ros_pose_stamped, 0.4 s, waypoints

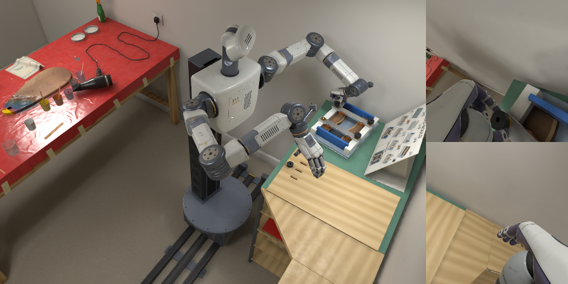R 551 -73 1222, 0 0 -100, 100 0 0, 96, tips 15 -12 123, 21 106 124, 4 106 125, -13 107 122, -28 104 102. L 300 617 939, 0 0 -100, 94 -34 0, 14, tips 15 -25 124, 15 -66 125, 6 -43 73, -10 -40 65, -21 -39 58. Base. Camera 934 -936 2296, -49 46 -74, 68 73 1
right_pose: {position: {x: 0.5509, y: -0.0730, z: 1.2221}, orientation: {x: 0.707, y: 0.707, z: 0.000, w: 0.000}}
right_gripper: {position: 0.0960}
right_thumb: {thumb_x: 0.0150, thumb_y: -0.0120, thumb_z: 0.1231}
right_index: {index_x: 0.0211, index_y: 0.1057, index_z: 0.1242}
right_middle: {middle_x: 0.0039, middle_y: 0.1063, middle_z: 0.1253}
right_ring: {ring_x: -0.0125, ring_y: 0.1067, ring_z: 0.1216}
right_little: {little_x: -0.0281, little_y: 0.1044, little_z: 0.1022}
left_pose: {position: {x: 0.3004, y: 0.6167, z: 0.9387}, orientation: {x: -0.820, y: -0.573, z: 0.002, w: 0.001}}
left_gripper: {position: 0.0142}
left_thumb: {thumb_x: 0.0150, thumb_y: -0.0255, thumb_z: 0.1243}
left_index: {index_x: 0.0148, index_y: -0.0659, index_z: 0.1252}
left_middle: {middle_x: 0.0059, middle_y: -0.0435, middle_z: 0.0729}
left_ring: {ring_x: -0.0100, ring_y: -0.0402, ring_z: 0.0645}
left_little: {little_x: -0.0213, little_y: -0.0389, little_z: 0.0583}
base: {forward: 0.0000, left: 0.0000, turn_left: 0.000}

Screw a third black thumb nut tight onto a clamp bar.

right_pose: {position: {x: 0.5511, y: -0.0732, z: 1.2220}, orientation: {x: 0.707, y: 0.707, z: 0.000, w: 0.000}}
left_pose: {position: {x: 0.3006, y: 0.6165, z: 0.9388}, orientation: {x: -0.873, y: -0.487, z: 0.002, w: 0.001}}
left_gripper: {position: 0.0000}
left_thumb: {thumb_x: 0.0202, thumb_y: -0.0693, thumb_z: 0.1025}
left_index: {index_x: 0.0239, index_y: -0.0246, index_z: 0.1020}
left_middle: {middle_x: 0.0060, middle_y: -0.0436, middle_z: 0.0688}
left_ring: {ring_x: -0.0100, ring_y: -0.0402, ring_z: 0.0603}
left_little: {little_x: -0.0199, little_y: -0.0389, little_z: 0.0542}
base: {forward: -0.0001, left: -0.0001, turn_left: 0.000}
